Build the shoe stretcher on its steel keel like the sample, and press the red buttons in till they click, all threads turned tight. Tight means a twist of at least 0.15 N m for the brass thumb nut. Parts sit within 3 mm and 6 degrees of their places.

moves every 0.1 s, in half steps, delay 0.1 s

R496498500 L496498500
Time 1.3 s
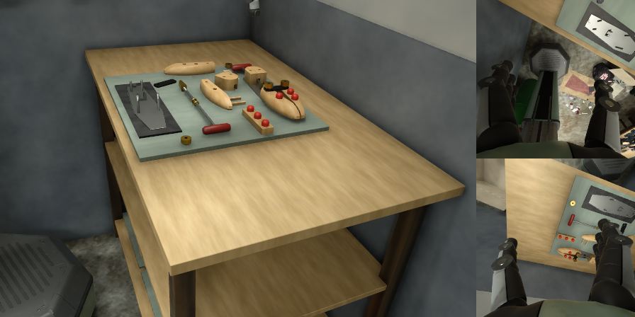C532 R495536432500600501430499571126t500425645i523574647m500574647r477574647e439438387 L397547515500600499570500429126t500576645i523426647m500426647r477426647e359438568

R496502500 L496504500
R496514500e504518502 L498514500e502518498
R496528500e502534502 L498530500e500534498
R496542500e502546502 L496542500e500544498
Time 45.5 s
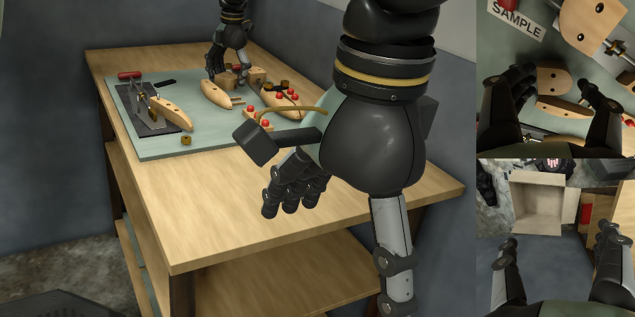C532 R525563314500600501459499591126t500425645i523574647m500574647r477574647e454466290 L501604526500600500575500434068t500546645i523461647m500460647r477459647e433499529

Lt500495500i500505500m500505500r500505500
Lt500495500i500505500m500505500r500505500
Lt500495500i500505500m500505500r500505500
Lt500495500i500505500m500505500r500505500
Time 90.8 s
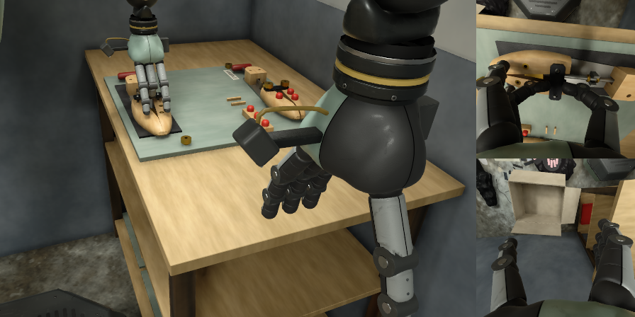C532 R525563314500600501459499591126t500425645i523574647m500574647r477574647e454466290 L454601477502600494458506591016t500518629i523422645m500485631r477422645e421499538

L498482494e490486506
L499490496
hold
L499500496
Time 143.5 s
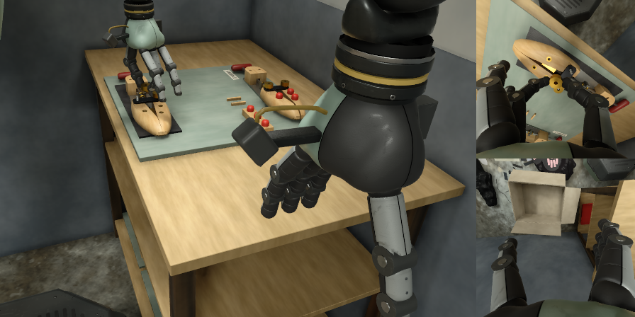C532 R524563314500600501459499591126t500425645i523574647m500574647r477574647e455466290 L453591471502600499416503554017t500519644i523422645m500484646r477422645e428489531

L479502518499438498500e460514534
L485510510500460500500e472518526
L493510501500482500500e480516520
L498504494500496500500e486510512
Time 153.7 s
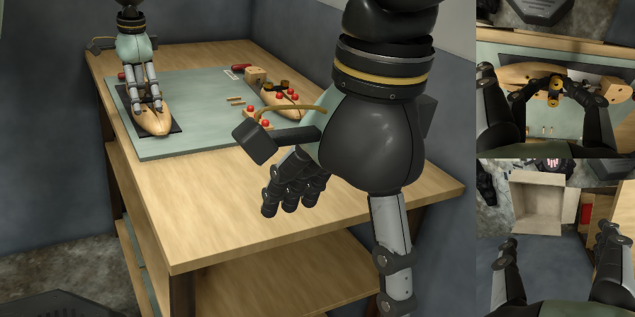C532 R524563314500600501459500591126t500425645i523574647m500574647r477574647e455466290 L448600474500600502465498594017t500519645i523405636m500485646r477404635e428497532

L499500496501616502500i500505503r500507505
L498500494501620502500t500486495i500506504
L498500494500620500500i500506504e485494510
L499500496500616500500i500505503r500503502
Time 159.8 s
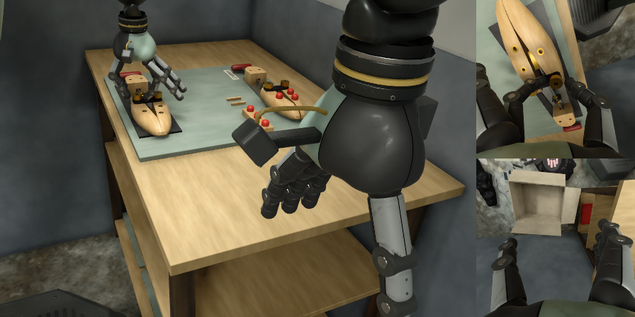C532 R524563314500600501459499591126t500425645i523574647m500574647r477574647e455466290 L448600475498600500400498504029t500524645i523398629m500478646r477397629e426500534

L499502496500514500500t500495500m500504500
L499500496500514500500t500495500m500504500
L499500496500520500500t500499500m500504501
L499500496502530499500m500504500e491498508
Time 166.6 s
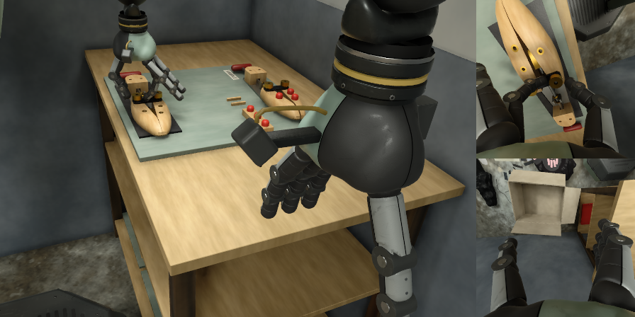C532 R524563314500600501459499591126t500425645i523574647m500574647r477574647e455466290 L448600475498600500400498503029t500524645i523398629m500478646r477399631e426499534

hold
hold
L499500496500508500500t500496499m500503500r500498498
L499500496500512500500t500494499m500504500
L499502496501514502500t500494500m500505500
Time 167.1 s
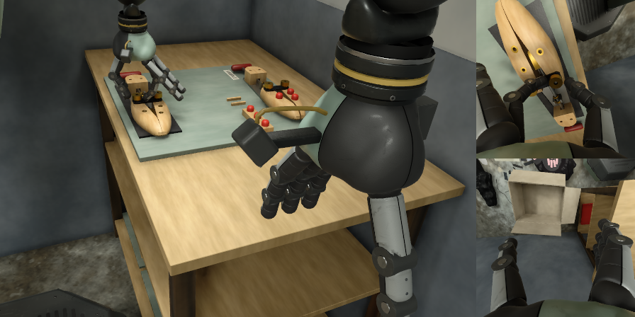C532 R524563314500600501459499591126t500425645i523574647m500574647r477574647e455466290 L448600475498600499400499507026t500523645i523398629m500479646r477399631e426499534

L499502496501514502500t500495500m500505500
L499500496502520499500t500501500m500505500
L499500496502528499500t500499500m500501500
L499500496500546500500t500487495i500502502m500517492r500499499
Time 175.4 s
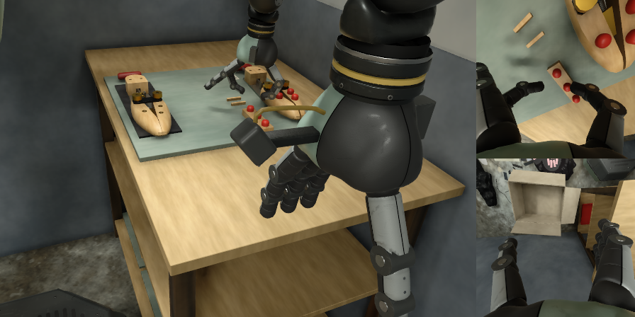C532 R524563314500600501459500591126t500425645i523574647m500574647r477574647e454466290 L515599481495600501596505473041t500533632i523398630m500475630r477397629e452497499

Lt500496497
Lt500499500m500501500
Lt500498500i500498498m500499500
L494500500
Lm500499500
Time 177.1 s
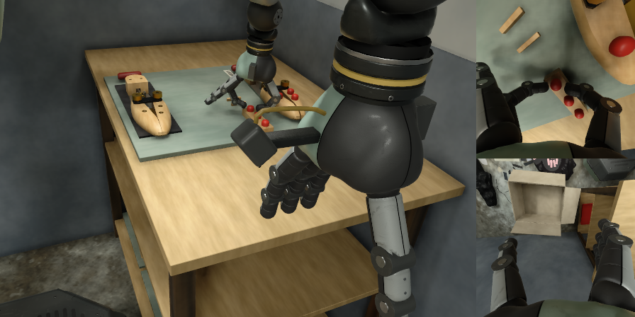C532 R524563314500600501459499591126t500425645i523574647m500574647r477574647e454466290 L515609481495600501596506474022t500522628i523400631m500483629r477400631e453504498

Lt500499501m500500502r500498498
L497502497t500495500m500505500
Lt500494500
Lt500495500m500505500
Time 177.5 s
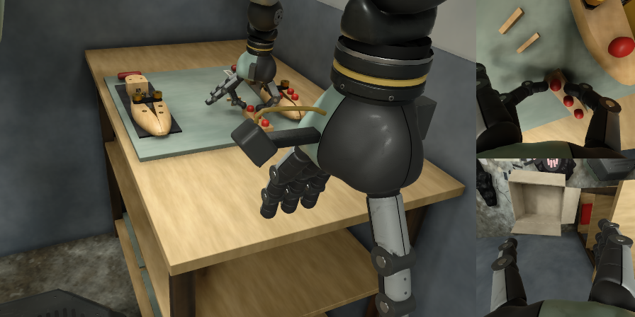C532 R524563314500600501459499591126t500425645i523574647m500574647r477574647e454466290 L515609481495600501596506474020t500520629i523398629m500483631r477400632e453504498

Lt500496500m500505500r500497497
Lt500502500m500501500
Lt500500499i500502502m500503498r500498498
Lt500498498i500506505m500506496r500501501
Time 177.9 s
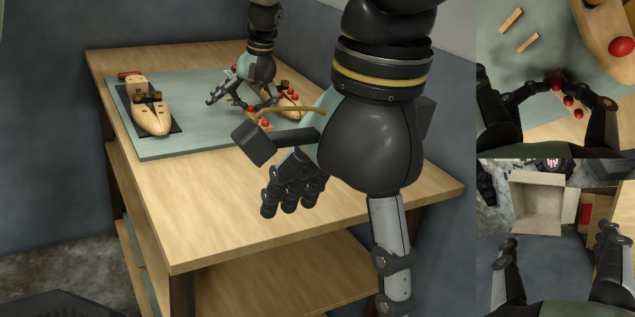C532 R524563314500600501459499591126t500425645i523574647m500574647r477574647e454466290 L515609481495600501596506474015t500518629i523397629m500485631r477401632e453504498

Lt500497497i500506505r500505504
Lt500495498i500506505m500507497r500506505
Li500506505r500506505
Li500507505r500505504
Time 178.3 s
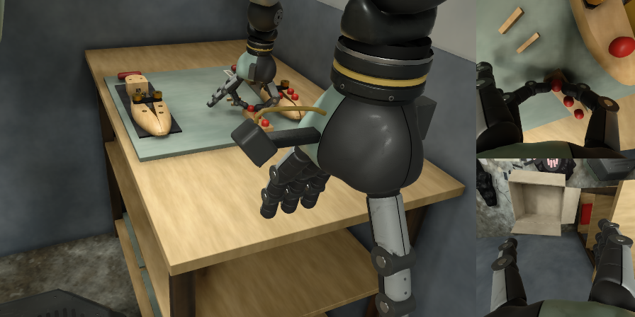C532 R524563314500600501459499591126t500425645i523574647m500574647r477574647e454466290 L515609481495600501596506474013t500517628i523404635m500487630r477406636e453504498

Li500507505
Li500507504r500503502
Li500506504
L495500497i500505503
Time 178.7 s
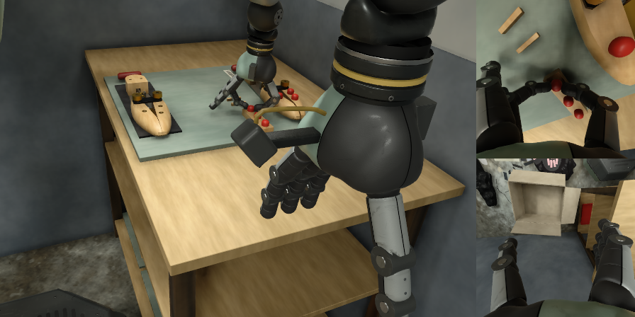C532 R524563314500600501459499591126t500425645i523574647m500574647r477574647e454466290 L515609481495600501596506474013t500517629i523412640m500487630r477412641e453504498

L495498497i500505502
L496492498i500502501
L495480497i500503501
L486472493500496500500i500504502
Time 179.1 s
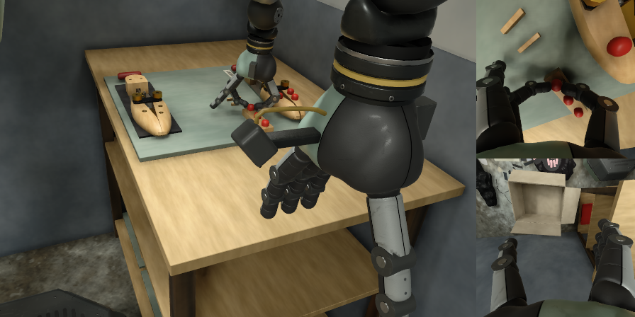C532 R524563314500600501459499591126t500425645i523574647m500574647r477574647e454466290 L515607481495600501596505474013t500517629i523417643m500487630r477413641e453503498

L459474482500486500500
L430480473500476500500
L413484466500468500500
L405484463500464500500e469498556
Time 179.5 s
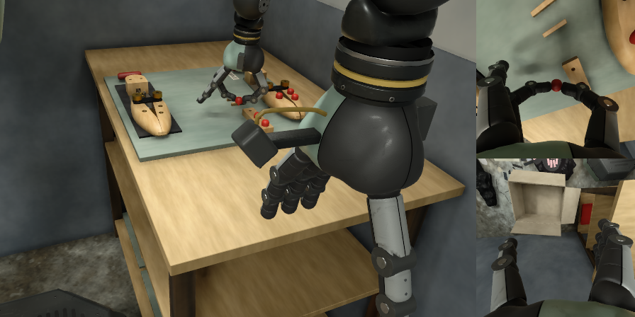C532 R524563314500600501459499591126t500425645i523574647m500574647r477574647e454466290 L505602477495600501599505487013t500517629i523421645m500487630r477413642e450499505

L404484461500464500500e469496550
L404484461500462500500e471482540
L407486461500462500500e475482532
L405486460500462500500
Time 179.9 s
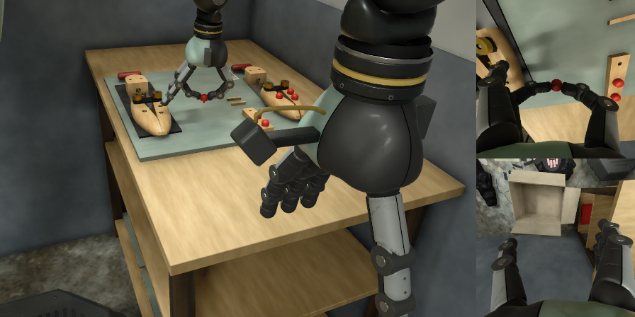C532 R524563314500600501459499591126t500425645i523574647m500574647r477574647e454466290 L484599470496600500599504514013t500517629i523421645m500487630r477413642e443496516

L411488463498466501500
L423492468498470501500
L447504477500480503500
L469514485501488502500
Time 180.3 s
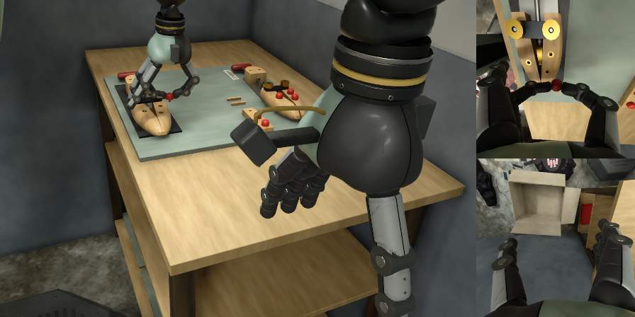C532 R524563314500600501459499591126t500425645i523574647m500574647r477574647e454466290 L466596463496600498593505537013t500517629i523421645m500487630r477413642e439495521

L488512492
hold
L499500496498500501500
hold
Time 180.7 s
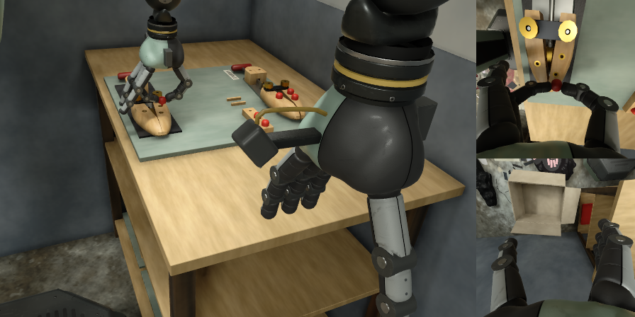C532 R524563314500600501459499591126t500425645i523574647m500574647r477574647e454466290 L464598462495600498591505540013t500517629i523421645m500487630r477413642e439497521

hold
hold
hold
L500502497
L502502496
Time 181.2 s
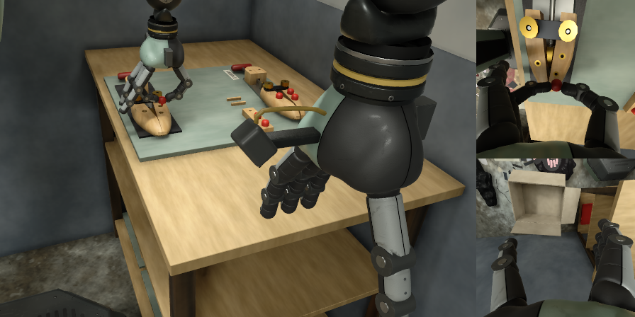C532 R524563314500600501459499591126t500425645i523574647m500574647r477574647e454466290 L464598462495600498591506540013t500517629i523421645m500487630r477413642e439497521

hold
hold
hold
L494510500
L490520501
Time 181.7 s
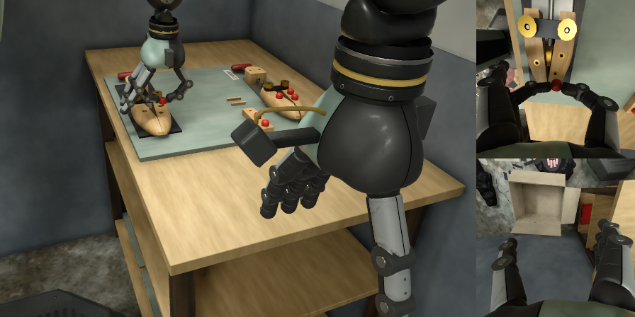C532 R524563314500600501459499591126t500425645i523574647m500574647r477574647e454466290 L465598462495600498591506540013t500517629i523421645m500487630r477413642e439497521

L490522501
L494518500
L497516497
L499514496
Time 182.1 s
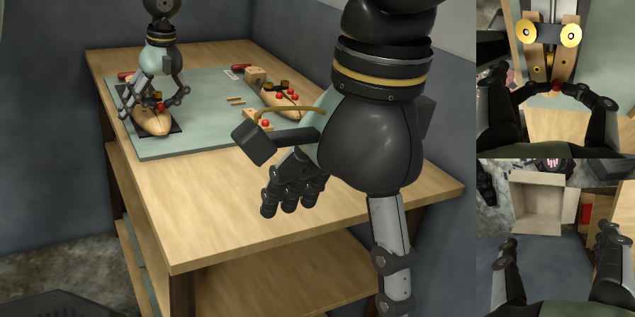C532 R524563314500600501459499591126t500425645i523574647m500574647r477574647e454466290 L463603463495600498591506541013t500517629i523421645m500487630r477413642e439500522

hold
L497502497
hold
hold
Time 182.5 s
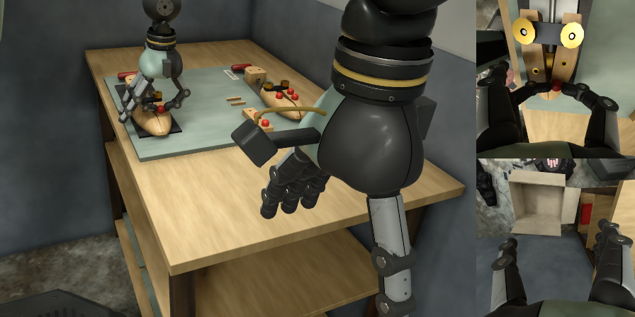C532 R524563314500600501459499591126t500425645i523574647m500574647r477574647e454466290 L463604463495600498591506540013t500517629i523421645m500487630r477413642e439501521

Lt500497498i500501500m500505498
L499498496t500499499m500502499r500499500
Lt500501500i500499500m500499500
Li500499500
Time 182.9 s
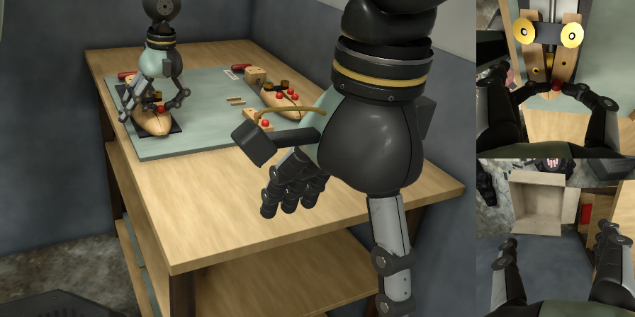C532 R524563314500600501459499591126t500425645i523574647m500574647r477574647e454466290 L463604463495600498591506541014t500518629i523422645m500486630r477413642e439501521

Lt500501500m500499500r500500501
Lt500501500r500502501
L497500497t500504500m500497500r500501500
L499494498t500507500i500492496m500493500r500495497
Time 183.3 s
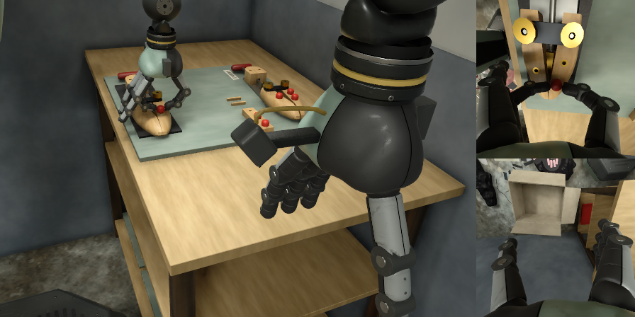C532 R524563314500600501459499591126t500425645i523574647m500574647r477574647e454466290 L463604463495600498591506540016t500519629i523421645m500485631r477415643e439501521

L503482497502502499500t500509501i500487492m500490500r500490494
L512472498502504499500t500509501i500483489m500490500r500485489
L539478503500514500500t500506501i500485489r500490493
L570490509500526500500t500503500i500489492r500492494e510484484
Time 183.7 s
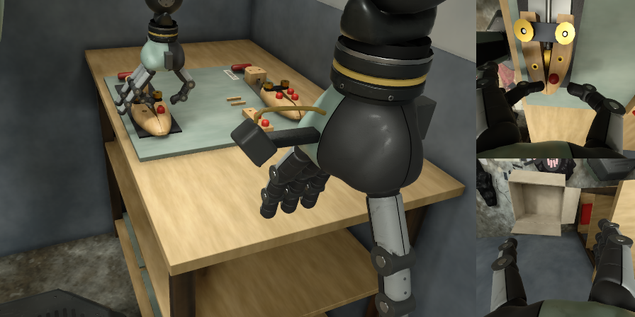C532 R524563314500600501459499591126t500425645i523574647m500574647r477574647e454466290 L465599463495600498592505538035t500528629i523406636m500475631r477406636e439499521

L591496512500532500500i500494495r500493494
L601496514503536500500
L600496515502536499500i500499499
L601496514500536500500i500499499r500497497
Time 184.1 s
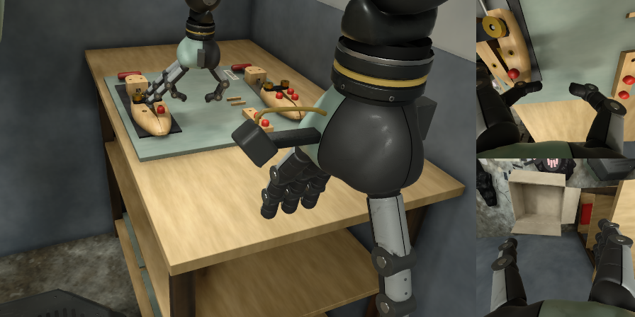C532 R524563314500600501459500591126t500425645i523574647m500574647r477574647e454467290 L486598466495600500599505514040t500530629i523399630m500472631r477400631e444495515

L600496515500536500500
L598496514502536499500
L590498513502534499500
L579502509500530500500
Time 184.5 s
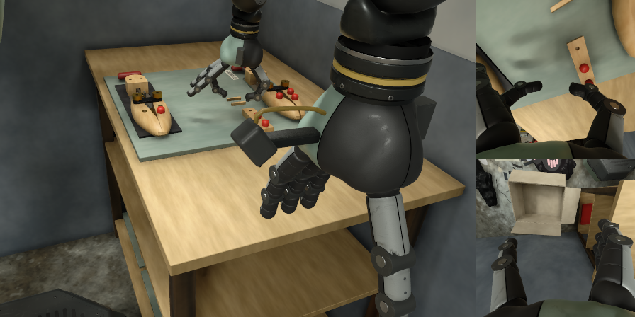C532 R524563314500600501459500591126t500425645i523574647m500574647r477574647e454466290 L508597470495600501599505487040t500530629i523398629m500472631r477400631e451494502

L555510506502520499500
L527516501502510499500
L507512499
L499504498
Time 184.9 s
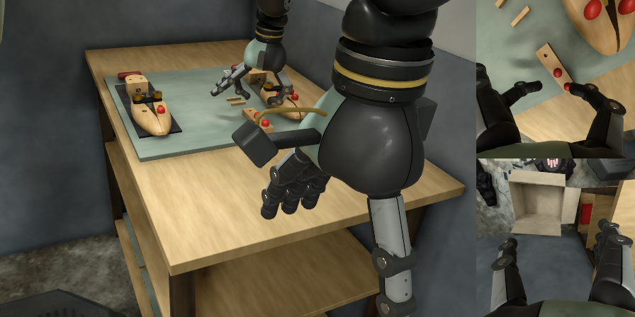C532 R524563314500600501459499591126t500425645i523574647m500574647r477574647e454466290 L519599472495600501596506474040t500530629i523398629m500472631r477400631e455497490

L496502498
hold
hold
hold
L493502498
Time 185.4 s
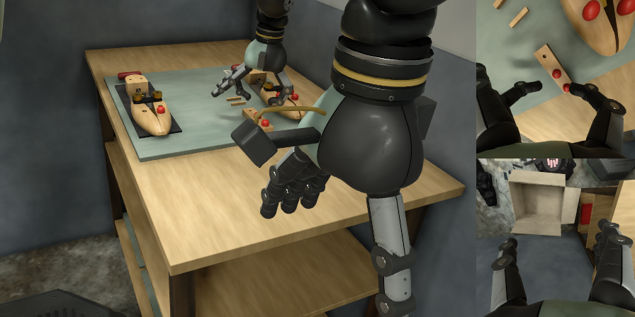C532 R524563314500600501459499591126t500425645i523574647m500574647r477574647e454466290 L519599472495600502596505474040t500530629i523398629m500472631r477400631e456498490

hold
hold
hold
hold
L496516495500502500500t500496500m500504500r500498498
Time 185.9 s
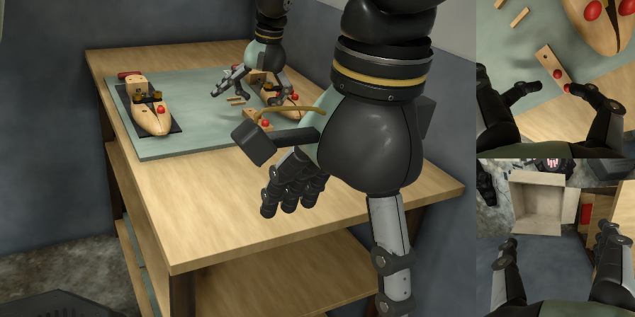C532 R524563314500600501459499591126t500425645i523574647m500574647r477574647e454466290 L519599472495600502596505474040t500530629i523398629m500472631r477400631e455498490

L499532496t500494500m500505500
L497540497m500505500
L497536497t500499500m500501500r500497497
L495528497t500500499i500501501m500503499r500498498
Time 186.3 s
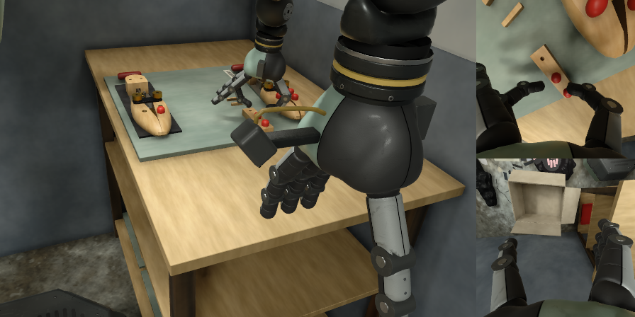C532 R524563314500600501459499591126t500425645i523574647m500574647r477574647e454466290 L519605472495600501596505473031t500525629i523398629m500477631r477401632e456501489

L495518497t500501500i500499500m500501500r500497497
L495510497
Lt500498499i500501501m500503499r500497497
Lt500496499i500504504m500507498r500500499
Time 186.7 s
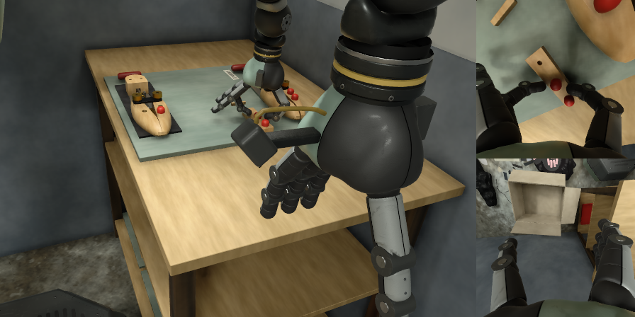C532 R524563314500600501459499591126t500425645i523574647m500574647r477574647e454466290 L519609472495600502596505473030t500525629i523397629m500478630r477401633e456504488

Lt500495498i500507506m500507497r500503503
Lt500499501i500498498m500500501r500495495
L496502498t500497501m500501502r500493494
Lt500497501i500496496m500503502
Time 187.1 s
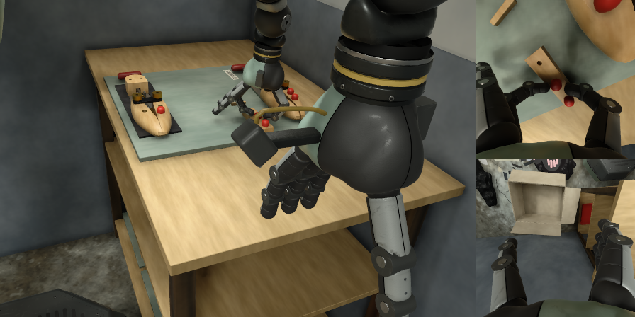C532 R524563314500600501459499591126t500425645i523574647m500574647r477574647e454466290 L519609472495600501596505473020t500522628i523402633m500484628r477404635e456504488

Lt500496501
L496502498t500495500m500505500
Lm500499500
Lt500501500m500501499
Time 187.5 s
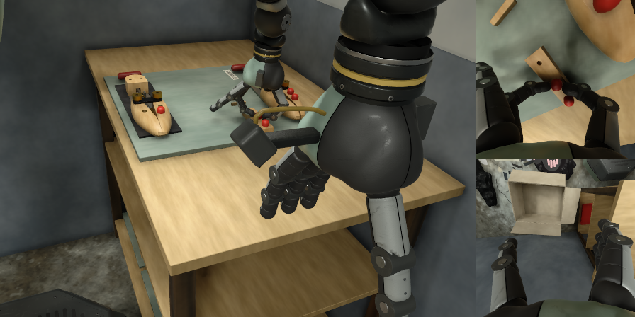C532 R524563314500600501459499591126t500425645i523574647m500574647r477574647e454466290 L519609472495600501596505473015t500518629i523401633m500486631r477397629e456504489

Lt500500499i500497497m500505498r500501501
Lt500498498i500501500m500508496r500504504
Li500504503m500508496r500507506
Lt500496499i500505504r500507506
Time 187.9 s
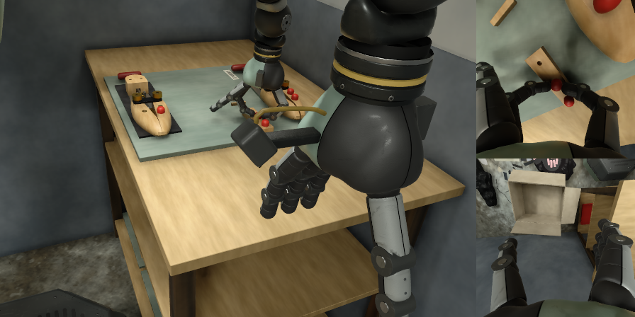C532 R524563314500600501459499591126t500425645i523574647m500574647r477574647e454466290 L519609472495600502596505473014t500518628i523403634m500486630r477399630e456504488

Li500503502r500507505
Li500502501r500507505
Li500502501r500506504
Li500504503r500507504
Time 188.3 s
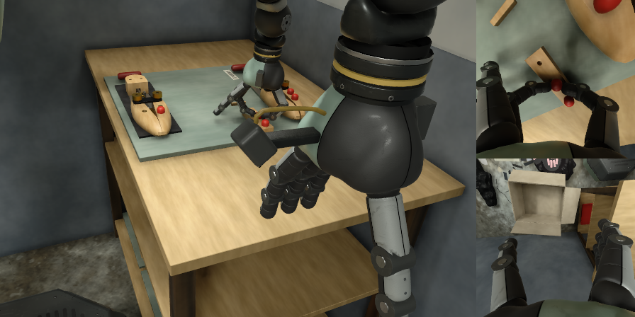C532 R524563314500600501459499591126t500425645i523574647m500574647r477574647e454466290 L519609472495600501596505473013t500517628i523410639m500487630r477408638e456504488

Li500505503
L496498498i500504502r500505503
L496492498i500501500r500506503
L495478497t500496498i500502501m500507498
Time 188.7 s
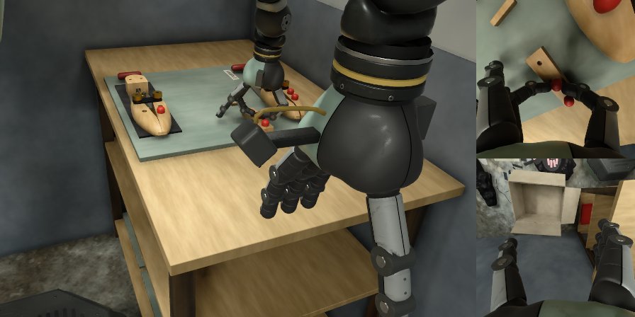C532 R524563314500600501459499591126t500425645i523574647m500574647r477574647e454466290 L519609472495600502596505473013t500518629i523415642m500487630r477415642e456504489

L489466496500498500500i500504502
L462462498500488500500r500503501e487472537
L431464499500476500500
L405474497500468500500i500503501r500502501
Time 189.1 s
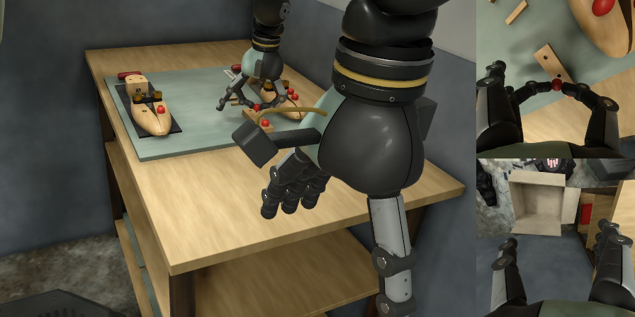C532 R524563314500600501459499591126t500425645i523574647m500574647r477574647e454466290 L516602472495600501597505477013t500518629i523418643m500487631r477420644e455498493

L392486497500464500500
L391492495500464500500
L393492494498464501500i500502501
L393492494498462501500
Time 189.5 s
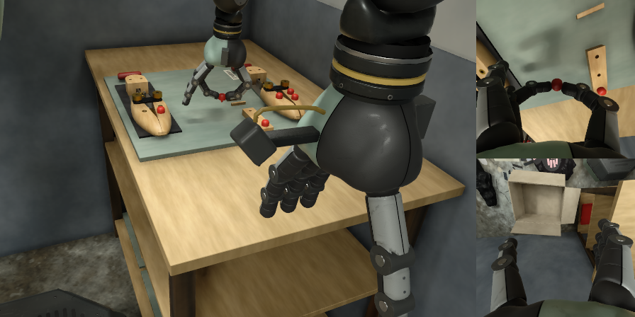C532 R524563315500600501459499591126t500425645i523574647m500574647r477574647e454466290 L494598472496600500600504503013t500518629i523421645m500487631r477422645e445495512

L393492494498462501500e452506561
L400494493498466501500e458506549
L411498494501470502500e464510541
L438508495501478502500e475516529
